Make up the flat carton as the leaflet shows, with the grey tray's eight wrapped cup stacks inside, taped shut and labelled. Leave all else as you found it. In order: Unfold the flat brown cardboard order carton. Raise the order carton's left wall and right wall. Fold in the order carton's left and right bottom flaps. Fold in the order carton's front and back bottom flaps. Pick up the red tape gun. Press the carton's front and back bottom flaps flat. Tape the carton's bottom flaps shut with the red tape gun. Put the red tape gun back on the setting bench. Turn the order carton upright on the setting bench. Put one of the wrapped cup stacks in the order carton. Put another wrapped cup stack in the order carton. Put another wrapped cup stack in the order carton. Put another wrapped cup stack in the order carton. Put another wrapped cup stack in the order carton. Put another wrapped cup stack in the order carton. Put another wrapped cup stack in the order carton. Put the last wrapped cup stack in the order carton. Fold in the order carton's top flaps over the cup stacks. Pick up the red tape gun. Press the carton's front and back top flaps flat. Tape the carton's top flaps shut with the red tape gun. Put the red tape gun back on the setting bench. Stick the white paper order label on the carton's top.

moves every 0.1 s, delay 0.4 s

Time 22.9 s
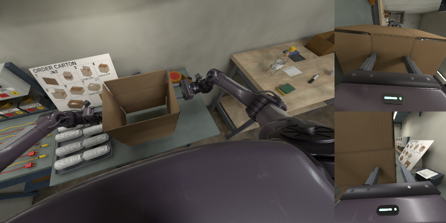C560 R502633353403499477477495597060e587592303 L438634322598500520501400495080e383581241 E483560

L508501500
hold
hold
R502497498500501500540 L498496496502501501530
R512494500500501499540 L489494492505502503500
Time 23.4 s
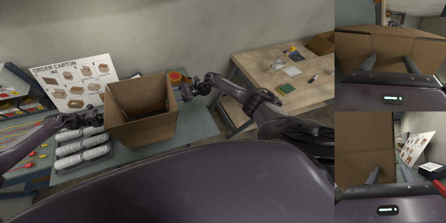C560 R502638353403500477477500597060e585591305 L438639322598500520500400500080e384583243 E483560

R515488500500500496540 L487488485515502507500
R511480498501499494540 L493480479525504511500
R508475496502499493533 L497476476530505513500
R508474495502499492500 L498475476533505514500
R507474495502499492500e519487494 L499474476534505515500
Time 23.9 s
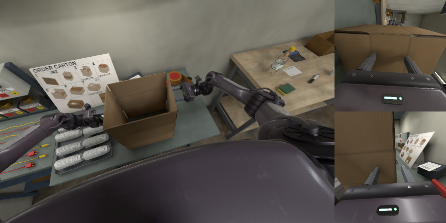C560 R505636353403502477477500597077e589590304 L434636319598503518505401488097e381579240 E483560

R507474496502499492500 L499474477533505514500
R507475496502498492500 L499475477533505514500
R507475496502498492500 L499475477533505514500
R507473497503499493500 L498474477533505514500
R507474496502499493500e510484501 L498475478532505514500
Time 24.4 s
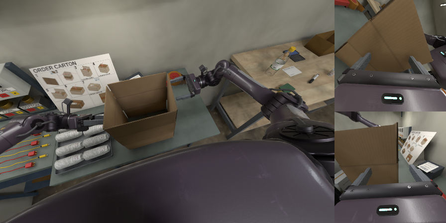C560 R509622352405518475475500597110e600585299 L433623307597520516525430433110e373562225 E483560

R506478496502499494500e509482502 L499478482528504512500
R505484497501499495500 L500483486521503509500
R503491499 L500491492512502505500
L500497498
hold
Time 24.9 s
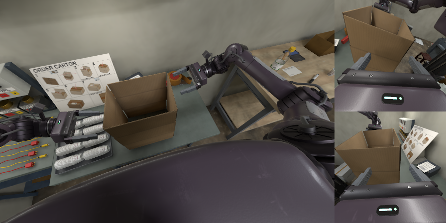C560 R513609351409532474473500596110e607576299 L432609296591533525530489405110e373551204 E483560

hold
hold
hold
R501499497 L501499497
R502499498 L502499497
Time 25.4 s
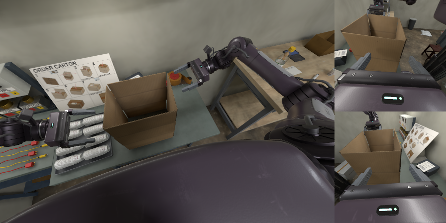C560 R514607351410534473472501596110e607575299 L432607294590534526528500404110e374550200 E483560

R502500499
hold
hold
hold
R488502494501500500492 L512502502500500500492
